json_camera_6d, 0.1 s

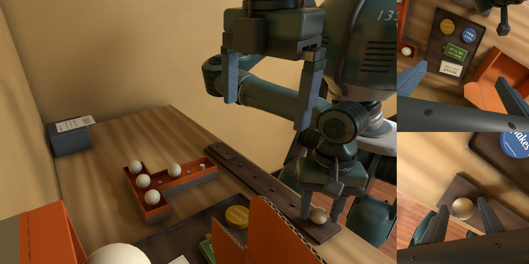R 245 166 541, 3 87 48, -98 -7 18, 46. L 87 -36 362, 4 88 48, 63 35 -69, 110. Base. Camera 452, -4 -88 -48
{"right": {"position": [0.245, 0.166, 0.541], "rotation": [-0.190, 0.480, -0.856, -0.981, -0.068, 0.180], "gripper": 0.046}, "left": {"position": [0.087, -0.036, 0.362], "rotation": [0.776, -0.327, 0.540, 0.630, 0.348, -0.695], "gripper": 0.110}, "base": [0.000, 0.000, 0.000]}

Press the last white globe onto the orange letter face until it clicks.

{"right": {"position": [0.245, 0.166, 0.541], "rotation": [-0.190, 0.479, -0.857, -0.981, -0.067, 0.180], "gripper": 0.046}, "left": {"position": [0.087, -0.036, 0.362], "rotation": [0.776, -0.327, 0.540, 0.630, 0.348, -0.695], "gripper": 0.110}, "base": [0.000, 0.000, 0.000]}
